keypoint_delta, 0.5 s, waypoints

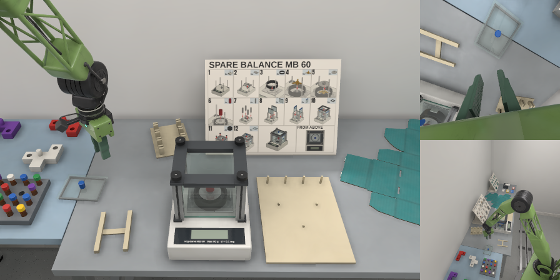R -306 689 776, 0 100 0, -65 0 76, 30. Base. Camera 814, -1 64 77, 100 1 0

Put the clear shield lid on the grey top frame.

R440554490517501524485501473 B500500500
